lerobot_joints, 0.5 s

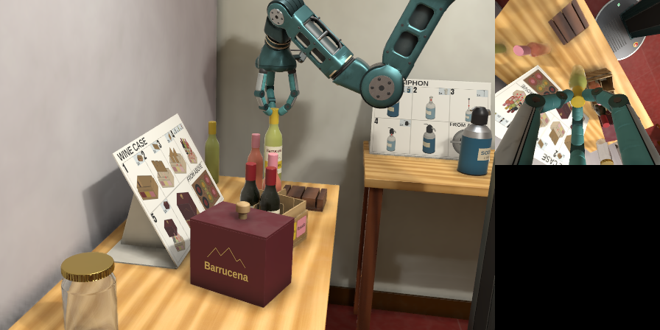R joints 3 16 117 -37 -108 -136, 450 -81 287, 0 0 -100, -39 92 1, 17, tips 0 -16 151, 15 8 152, -15 9 151. Torso joints 812. Base. Camera 260 1240 537, 18 -94 -28, -98 -19 2
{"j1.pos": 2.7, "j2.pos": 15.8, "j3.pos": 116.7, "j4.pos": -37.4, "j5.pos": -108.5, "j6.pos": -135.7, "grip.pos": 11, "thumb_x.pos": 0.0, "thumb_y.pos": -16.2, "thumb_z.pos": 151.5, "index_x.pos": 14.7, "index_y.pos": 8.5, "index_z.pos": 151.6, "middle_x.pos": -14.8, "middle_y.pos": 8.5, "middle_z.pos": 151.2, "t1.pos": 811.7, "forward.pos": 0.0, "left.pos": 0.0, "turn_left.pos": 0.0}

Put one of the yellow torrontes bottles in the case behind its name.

{"j1.pos": -3.2, "j2.pos": 20.2, "j3.pos": 115.3, "j4.pos": -33.4, "j5.pos": -107.0, "j6.pos": -143.2, "grip.pos": 1, "thumb_x.pos": 0.0, "thumb_y.pos": 3.4, "thumb_z.pos": 140.6, "index_x.pos": -11.3, "index_y.pos": -4.5, "index_z.pos": 134.6, "middle_x.pos": 10.2, "middle_y.pos": -2.5, "middle_z.pos": 135.2, "t1.pos": 811.8, "forward.pos": 0.0, "left.pos": 0.0, "turn_left.pos": 0.0}
